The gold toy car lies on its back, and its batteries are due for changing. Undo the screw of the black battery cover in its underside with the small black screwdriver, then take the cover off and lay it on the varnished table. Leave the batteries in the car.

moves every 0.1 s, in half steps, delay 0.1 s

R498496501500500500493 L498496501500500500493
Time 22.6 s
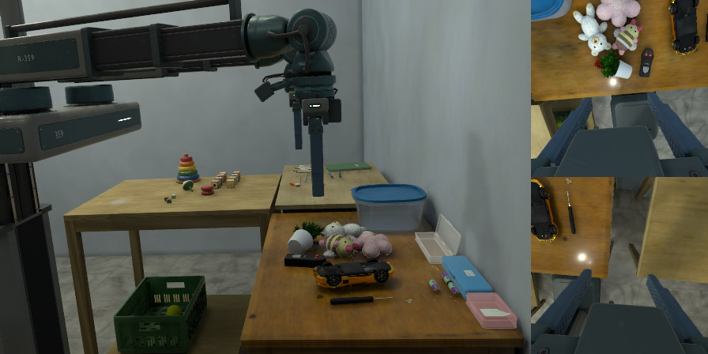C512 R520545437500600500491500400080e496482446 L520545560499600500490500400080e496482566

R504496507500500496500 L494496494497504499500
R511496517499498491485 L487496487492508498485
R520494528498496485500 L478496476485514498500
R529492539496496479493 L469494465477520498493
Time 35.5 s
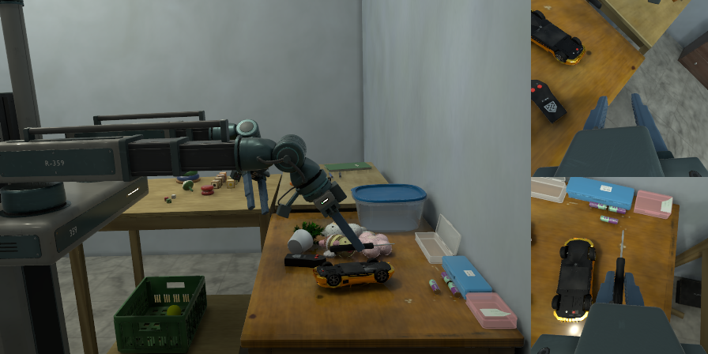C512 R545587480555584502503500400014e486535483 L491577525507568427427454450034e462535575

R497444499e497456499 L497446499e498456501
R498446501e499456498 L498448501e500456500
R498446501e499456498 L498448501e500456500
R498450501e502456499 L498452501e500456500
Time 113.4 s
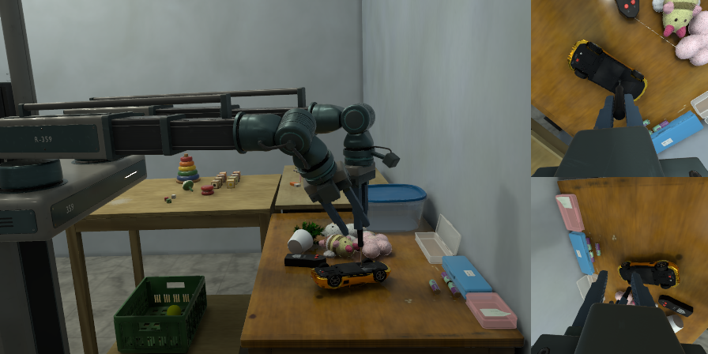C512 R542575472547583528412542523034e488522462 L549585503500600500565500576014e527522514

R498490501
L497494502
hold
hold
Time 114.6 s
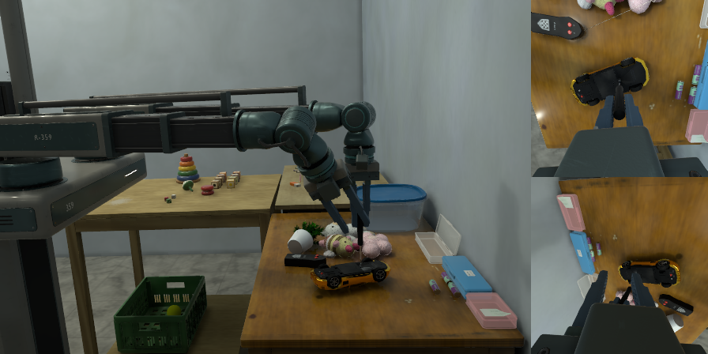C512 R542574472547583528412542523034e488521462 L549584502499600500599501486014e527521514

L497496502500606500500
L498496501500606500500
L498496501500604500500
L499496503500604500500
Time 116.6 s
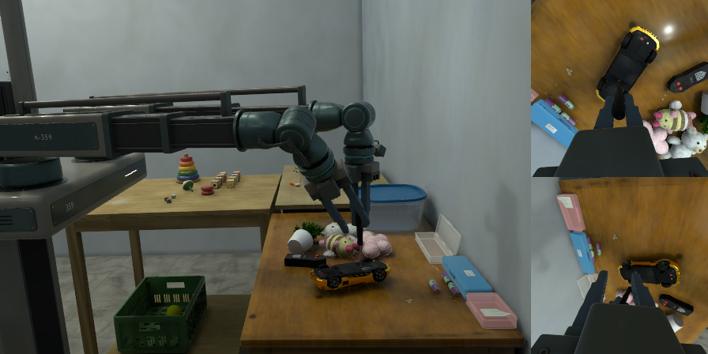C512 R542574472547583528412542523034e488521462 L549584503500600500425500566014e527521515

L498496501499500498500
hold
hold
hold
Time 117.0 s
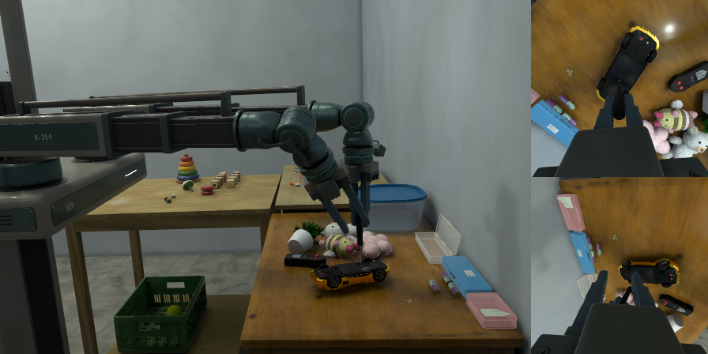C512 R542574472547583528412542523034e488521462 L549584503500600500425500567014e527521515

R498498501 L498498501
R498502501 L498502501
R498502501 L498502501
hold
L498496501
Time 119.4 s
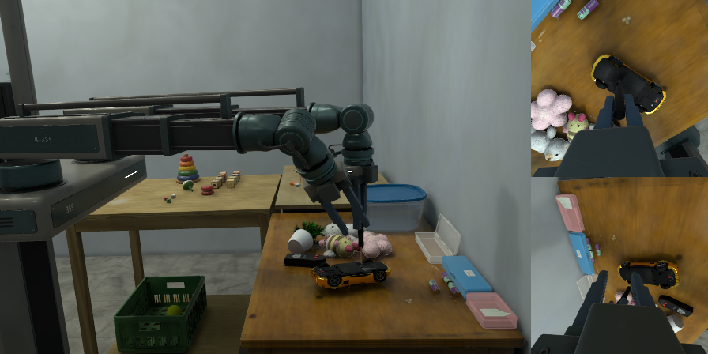C512 R542575472547583528412542523034e488522462 L549585503501600500443501418014e526522514

L497496499499392503500
L497496499499394503500
L497498499499396503500
L496496500498394501500
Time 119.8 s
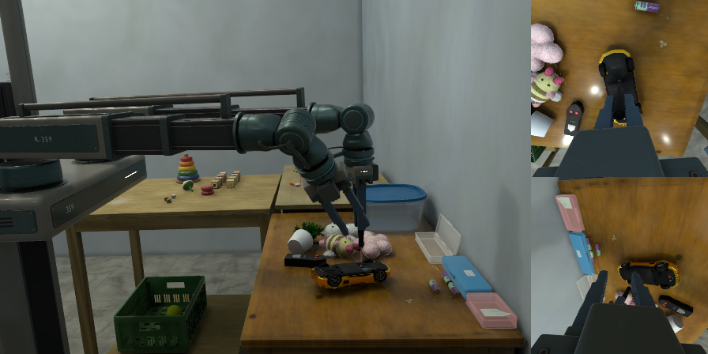C512 R542575472547584528412542523034e488522462 L549585503501600500519500402014e527522514

L497498499498394501500
L497496499499394503500
L497496499499394503500
L498498501498394501500
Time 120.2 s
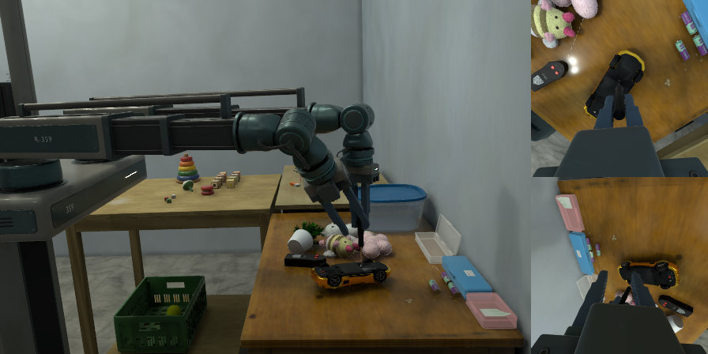C512 R542575472547583528412542523034e488522462 L549585503500600500583500444014e527522514

L498496501498394501500
L498496501498394501500
L497496499498396501500
L497496502498394501500
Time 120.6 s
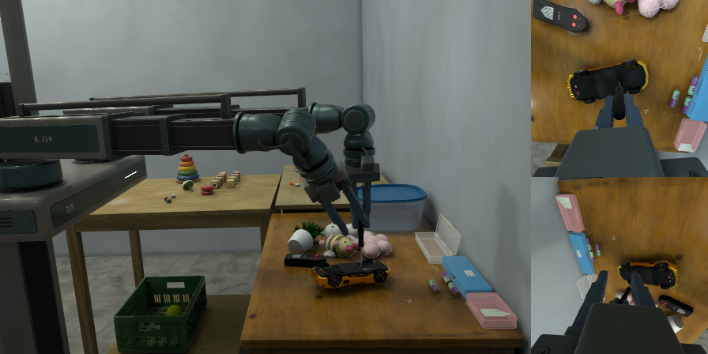C512 R542575472547584528412542523034e488522462 L549585503500600500598500520014e527522514

L497496502498400501500
L497496502499438503500
hold
hold
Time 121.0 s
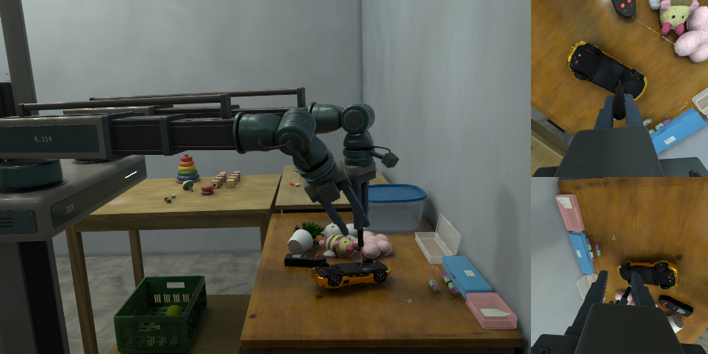C512 R542575472547583528412542523034e488522462 L549585503501600500566500575014e527522515

L496496500
hold
R498492501 L496492500
R498486501 L497488499
R498486501 L498486501500498500500
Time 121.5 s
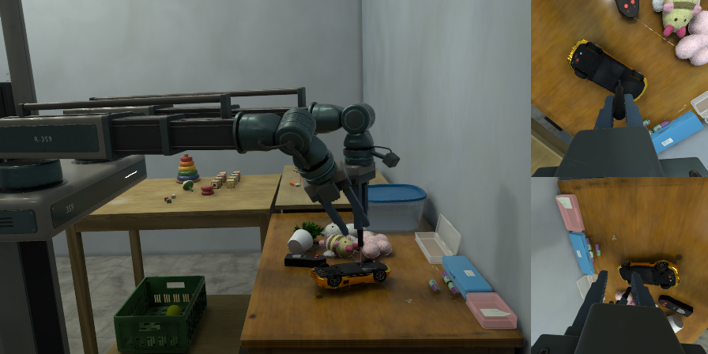C512 R542575472547584528412542523034e488522462 L549585503500600500565500576014e527522514

hold
hold
hold
R499494503 L498494501
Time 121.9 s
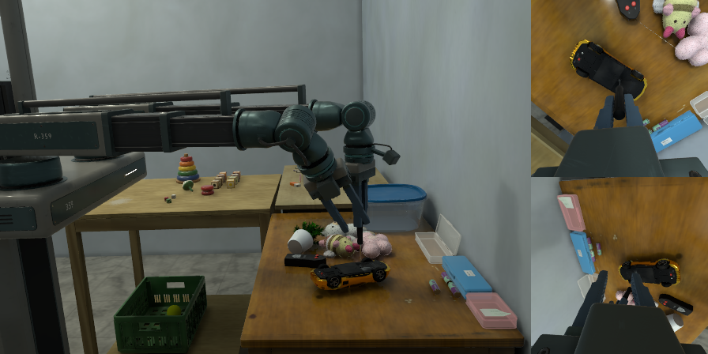C512 R542573472547584528412542523034e488521462 L549584503500600500564500577014e527521514

R499488503 L498488501
R498484501 L498484501
hold
hold
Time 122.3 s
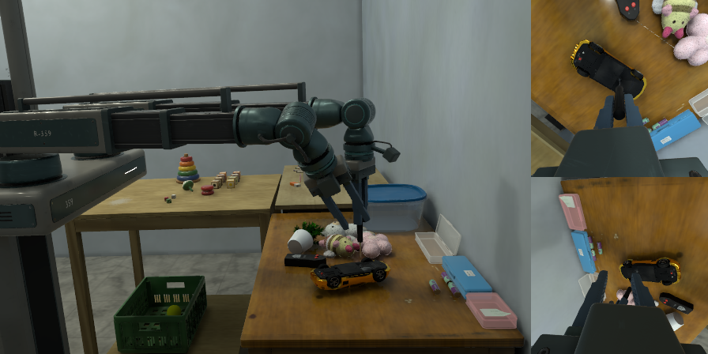C512 R542572472547584528412542523034e488519462 L549582503500600500564500577014e527519514

R498496501
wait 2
L498496501500546500500
L498496501500590500500
L498496501500606500500
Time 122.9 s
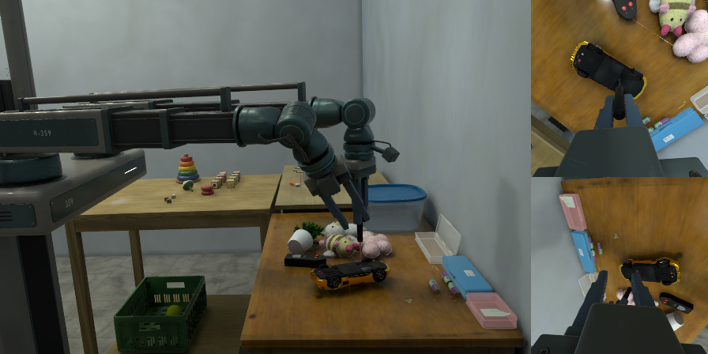C512 R542572472547584528412542523034e488519462 L549582503500600500574500568014e527519514

L498496501500606500500
L498496501500608500500
L499496503500606500500
L499496503500606500500
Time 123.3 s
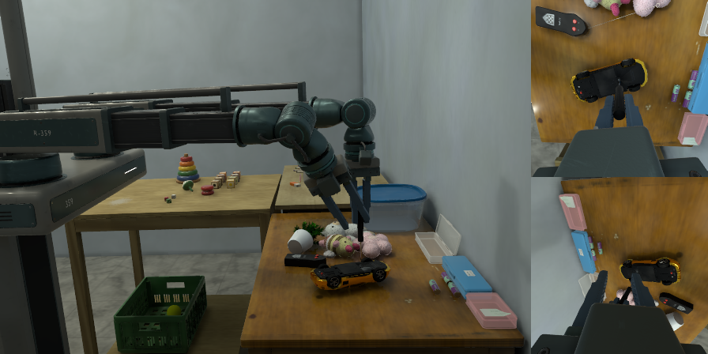C512 R542572472547584528412542523034e488519462 L549582503500600500600500493014e527519514

L498496501500606500500
L498496501500606500500
L498496501500606500500
L498496501500606500500
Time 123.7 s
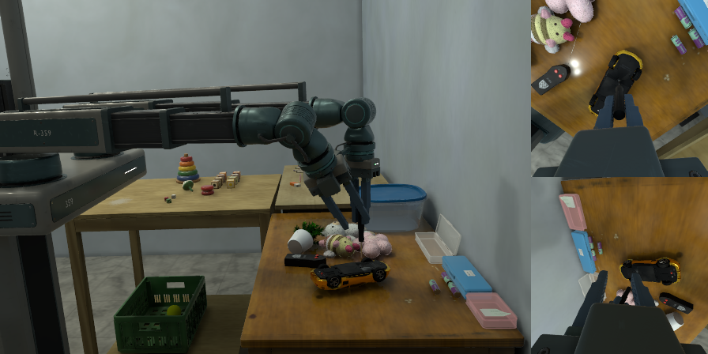C512 R542572472547584528412542523034e488519462 L549582503500600500565500424014e527519514

L498496501500608500500
L498496501500608500500
L498496501499608498500
L498496501499608498500
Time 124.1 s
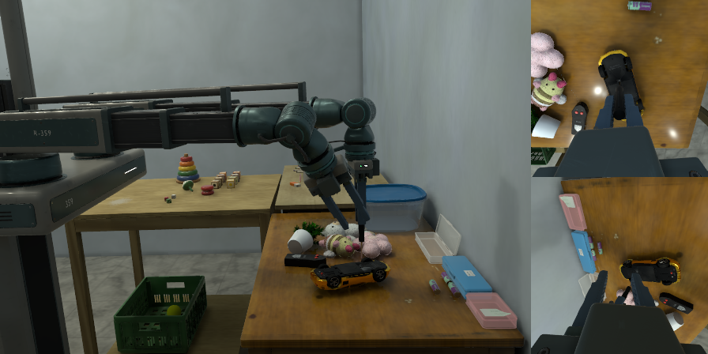C512 R542572472547584528412542523034e488519462 L549582503499600500490500400014e528519514

L498496501502606499500
L498496501502604499500
L498496501500600500500
R498494504 L497496499494568499500
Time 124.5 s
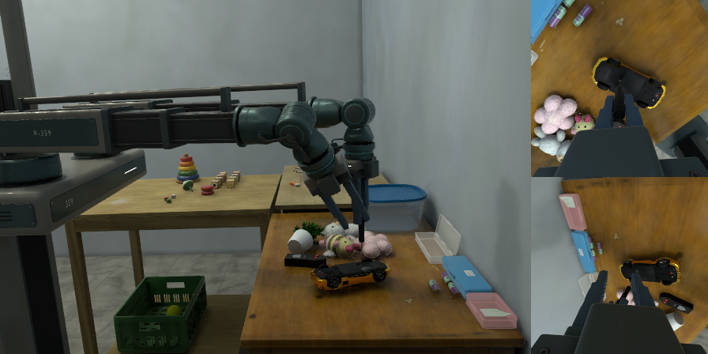C512 R542572472547584528412542523034e488519462 L549582503500600500421500438014e527519514

R499494506 L495494496491534496500
R499496506 L490494492485524495500
R500496507 L490492487480526494500
R501496509 L490490487477526493500
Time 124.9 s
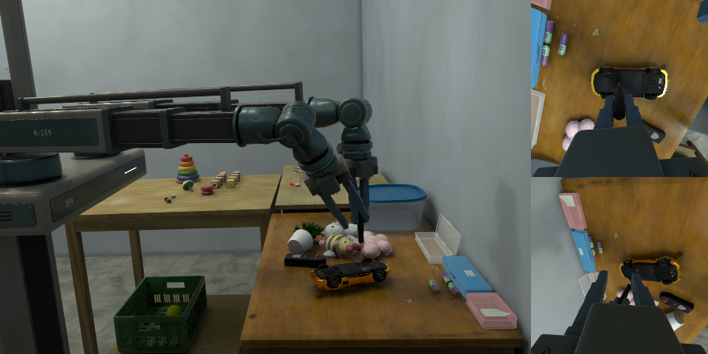C512 R542572473547584528412542523034e488519462 L548582501502600493404500471014e525519517

R501496509 L490486487478526490500
R500496507 L490484487478526488500
R500496507502500499500 L492482486477526486500
R501496509 L493480488477524486500
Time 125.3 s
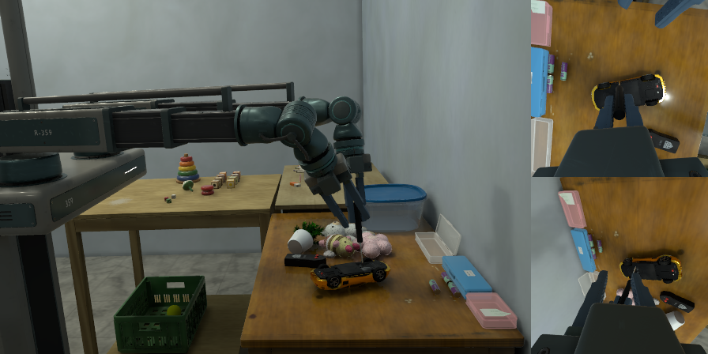C512 R543572474547584528412542523034e489519464 L546580498505597476400503491014e521519524

R502496511 L494478490478524483500
R500496512 L492474491480524482500
R500496512 L492472491478522480500
R501496513 L493470493480522479500
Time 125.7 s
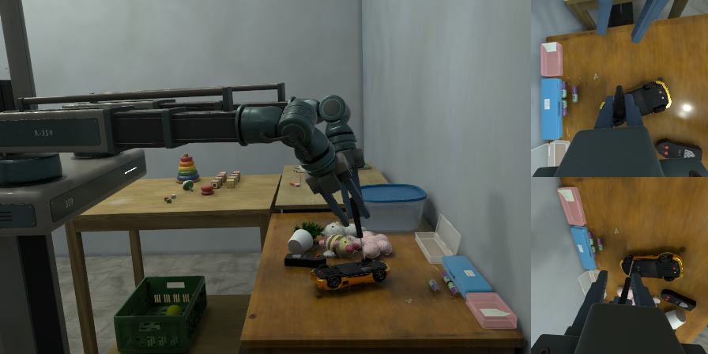C512 R543572476547583529412542523034e489519465 L545576495511591459401515508014e516519531

R503496517500498500500 L494468494480520479500
R505496527 L497466495482518478500
R508494540 L495466496484516477500
R508494551502500499500 L496474498488510484500
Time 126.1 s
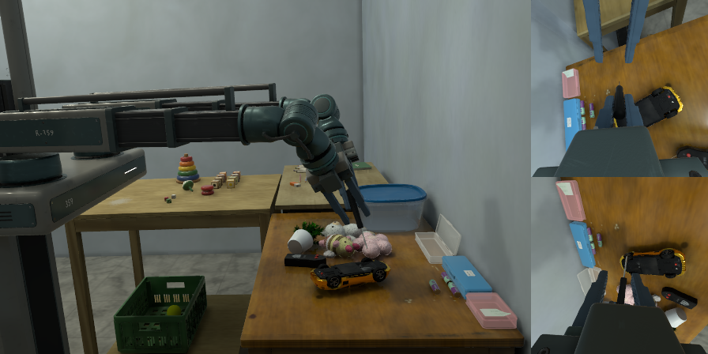C512 R544572480547583529412542523034e490519468 L544570494517581444407533519014e511519538

R509494553 L498484501492506491500
R507496542502498499500
R504496526 L498494501
R500496512
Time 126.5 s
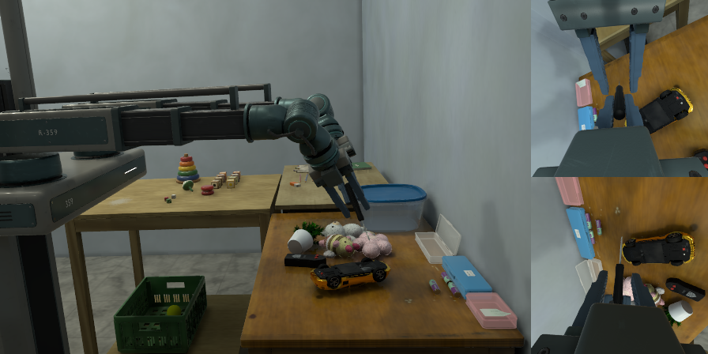C512 R546571490547583530412542523034e492519476 L544567493520576438412541522014e508519541

R499496506
hold
hold
R498496501500500500466
hold
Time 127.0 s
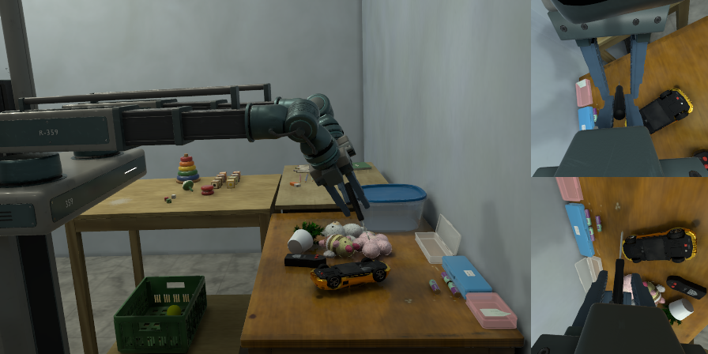C512 R547571492547583531412542523034e492519477 L544567493520576438412541522014e508519541

hold
hold
hold
hold
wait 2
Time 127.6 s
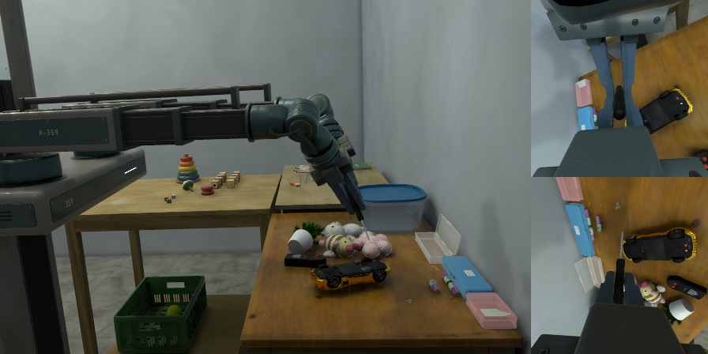C512 R547571492547583531412542523014e492519477 L544567493520576438412541522014e508519541

hold
hold
L498496501499500498520
hold
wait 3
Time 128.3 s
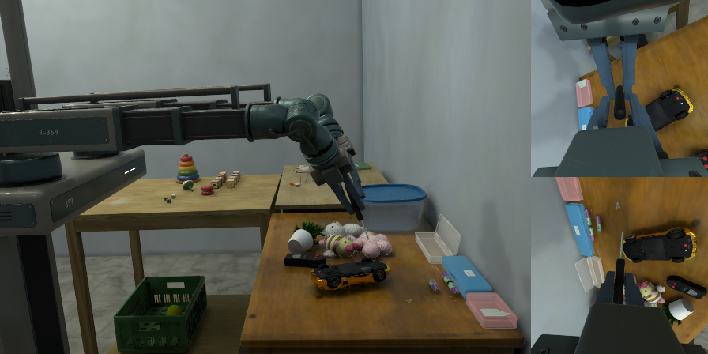C512 R547571492547583531412542523014e492519477 L544567493520576438412542522034e508519541

L498496501500500500500
L503496512501500497500
L511496533501502494500
R497496499497498499500 L511496559502502499500
R497496499493494497500 L503496578497496507500
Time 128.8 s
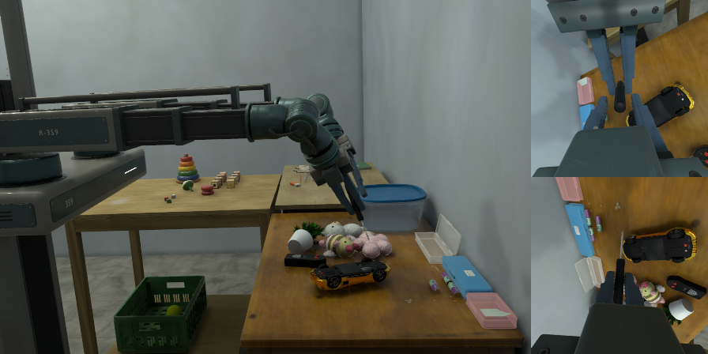C512 R547571492547583531412542523014e492519477 L545567496522576438413543523034e509519544

R498498497490488495500 L490496575494488513500
R497498495483480492500 L470496551493484516500
R498498492479474489500 L461494529493484519500
R496500490477472489500 L458494519493484519500
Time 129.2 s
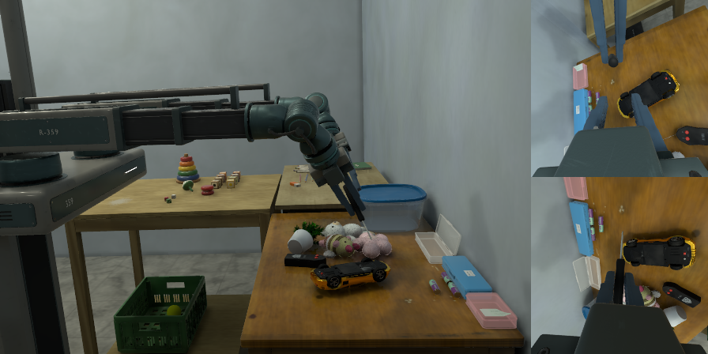C512 R547571491548583529412547511014e492519478 L544567511520576438408536515034e507519556

R496500490475472490500 L459496518494482518500
R498498492475472490500 L458494516494482518500
R498498492476472491500 L460494515493484519500
R496498490476472491500 L460494515493484519500
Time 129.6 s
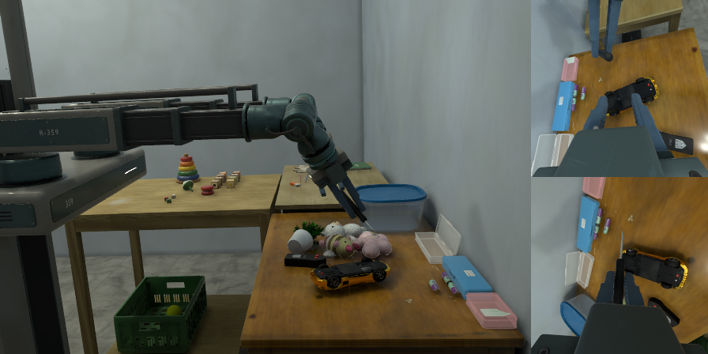C512 R546572489549584524417553483014e491519479 L535566514518575436403524501034e500519561

R496498490476472491500 L459494514494484518500
R498498492477472493500 L458494512494486518500
R498496492477472493500 L458494512494486518500
R496496490476472491500 L458494512494484518500
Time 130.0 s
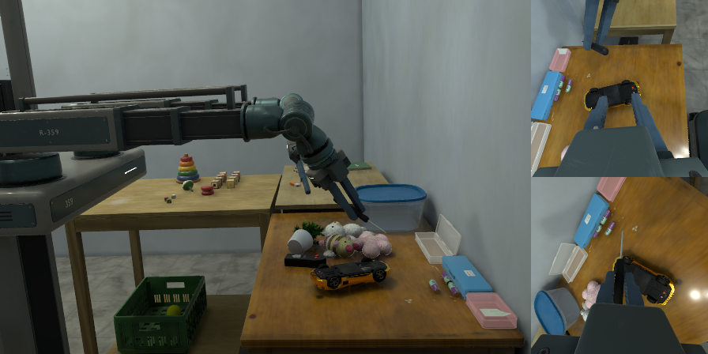C512 R546572487550585519427553456014e490519479 L526566517515574434401510488034e492519564

R496496490476472491500 L458492512493484519500
R498498492477472493500 L458494512493484519500
R498498492475472494500 L460494511494484518500
R498498492475472494500 L459494509494486518500
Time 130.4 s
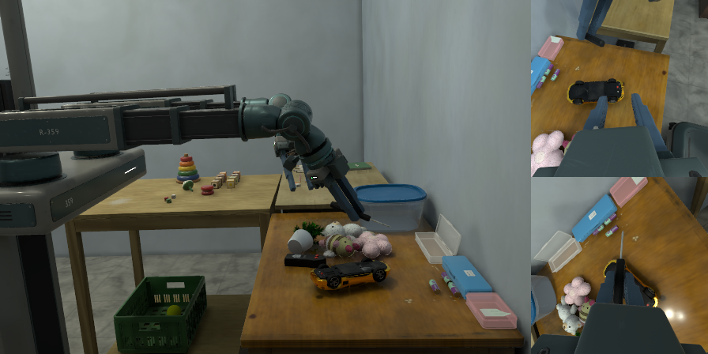C512 R546572485551585515442546433014e489519480 L517565520513573433403495476034e485519567

R498496492475472494500 L457494510494486518500
R498496492475472494500 L458494512494486518500
R496496493475472494500 L459494509494484518500
R496496493476472496500 L459494509494484520500
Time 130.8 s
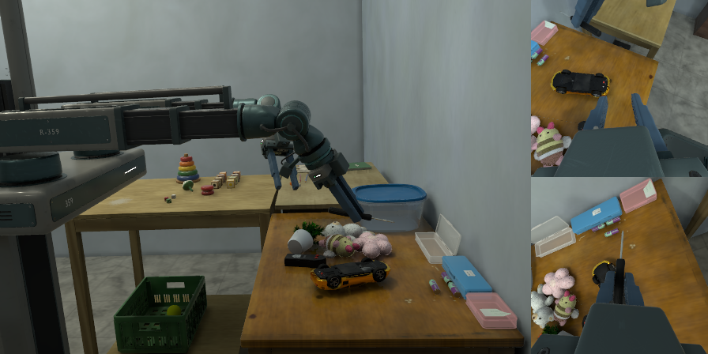C512 R546572483552585510461534414014e488519481 L508564522511572431408481466034e477519570

R498496492476472496500 L459494509494486520500
R498496492476472496500 L459494509494486518500
R498496492476472496500 L458492507494486518500
R498496492475472497500 L458492507494486518500
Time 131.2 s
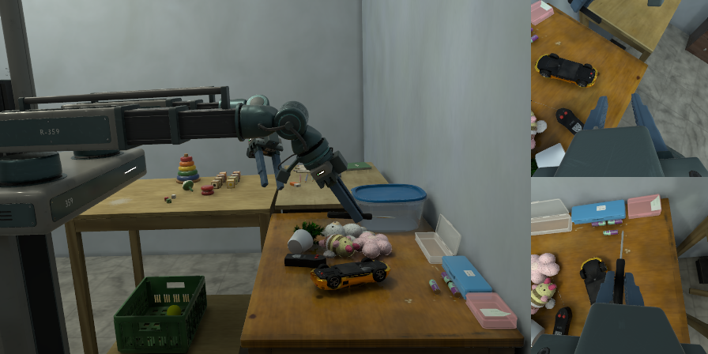C512 R545572481553585506482518403014e487519482 L500563524509570429416467456034e470519573

R498496492477476498500 L463494509496488517500
R497496495483480499500 L471496506497490514500
R498496497489488497500 L480496503498494508500
hold
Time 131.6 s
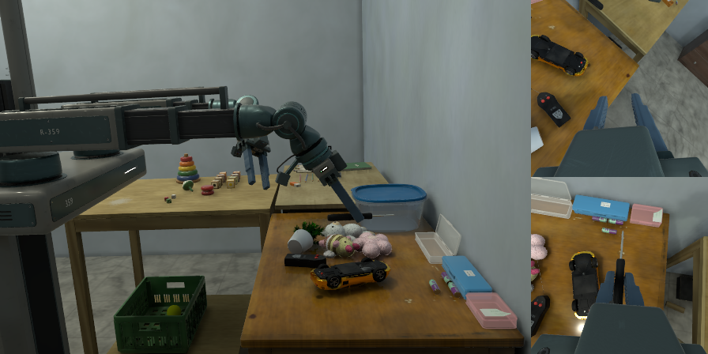C512 R545572480554584502500502400014e486519482 L492562525507569428426456450034e463519575

L497496502498500501500
R498498501500500500500
L498498501
R497500499 L497502499
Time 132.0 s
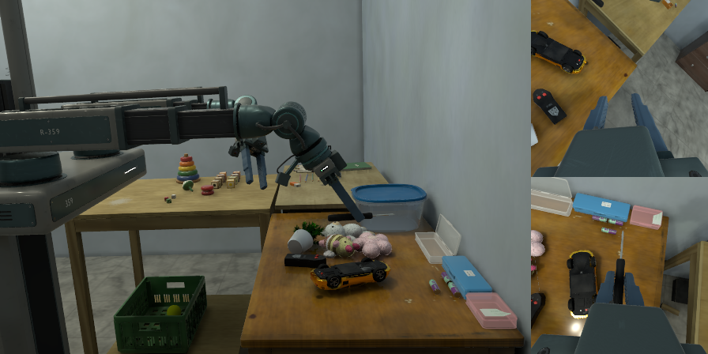C512 R545572479554584501502500400014e486519482 L491562526507568427427454450034e462519575

R497508499e499512498 L497510499e499512498
R497520499e500522500 L498520501e500522500
R498530501e500534500 L498530501e500534500
R498540501e503540501 L498542501e501540497
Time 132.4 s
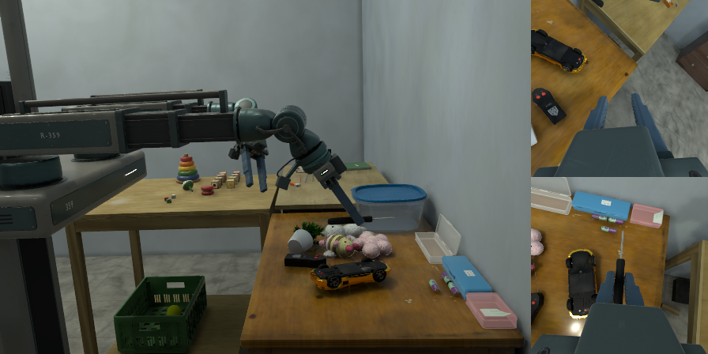C512 R545574479554584501502500400014e486522482 L491565526507568427427454450034e462522575

R498550501e507544500 L498552501e501544494
R498556501e509544499 L498556501e500544493
R498550501e504544500 L497550499e500544496
R497548499e502542499 L497548499e499542498
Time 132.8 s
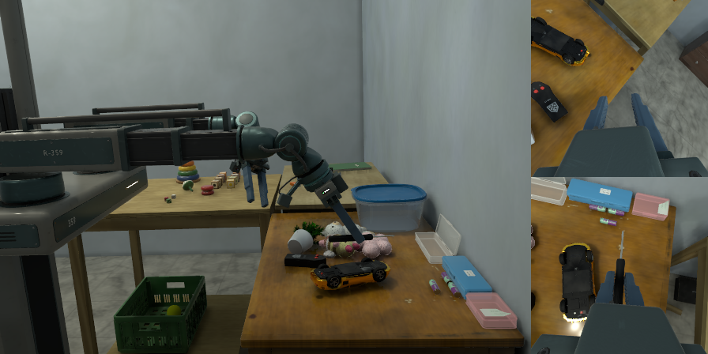C512 R545585479553585501502500400014e487531482 L491575526507570429427455449034e463531575

R496548500e500544500 L498546501e500544500
R498550501e503542501 L498548501e501542497
R498548501e503544501 L498548501e499544498
R498546501e500544500 L498546501e500544500
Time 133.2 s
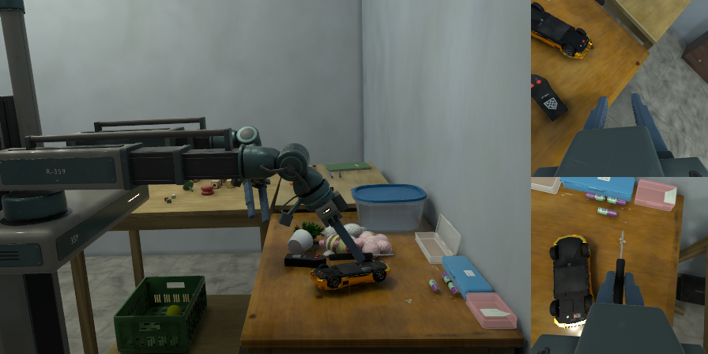C512 R545595479552585501502500400014e487541482 L491585526507570429427455449034e463541575

R498548501e500544500 L498548501e500544500
R498550501e502544499 L498548501e499544498
R497550499e502544499 L497548499e499544498
R497548499e500544500 L497548499e499544498
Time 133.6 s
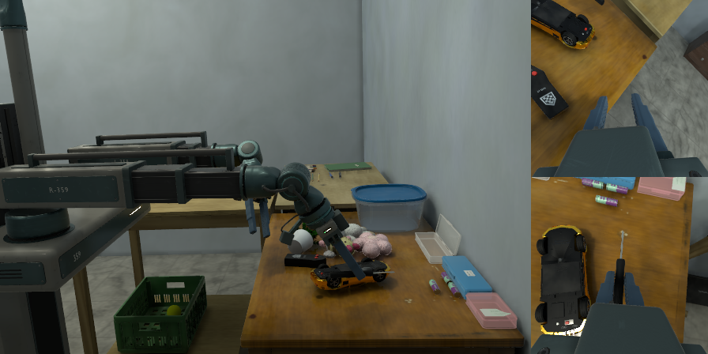C512 R545605479553585501502500400014e487551482 L491595526507570429427455449034e463551575

R498548501e502544499 L498548501e499544498
R498544501e500544500 L498544501e500544500
R498536501e493544500 L498536501e499544506
R497522499e493530500 L498522501e499530503
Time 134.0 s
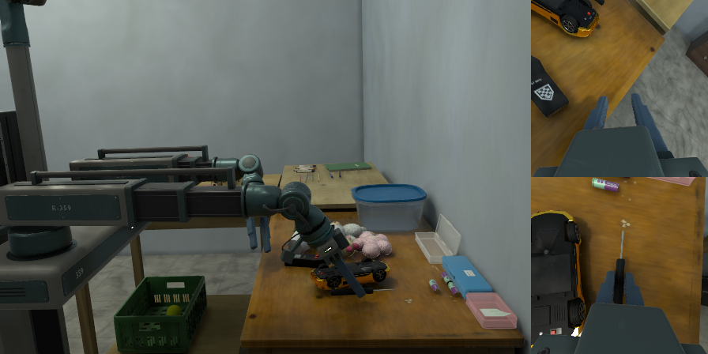C512 R545614479553585501502500400014e487561482 L491605525507570428427455449034e462561575

R497508499e497512499 L498508501
hold
R498496501
hold
hold
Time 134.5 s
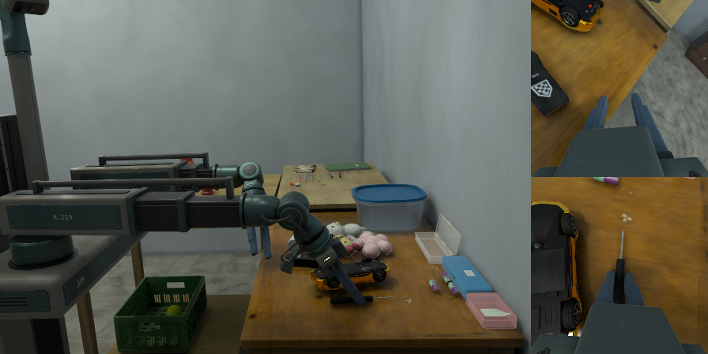C512 R545618479554584501502500400014e486565482 L491608526507568427427454450034e462565575

R500496500500500500514
hold
hold
hold
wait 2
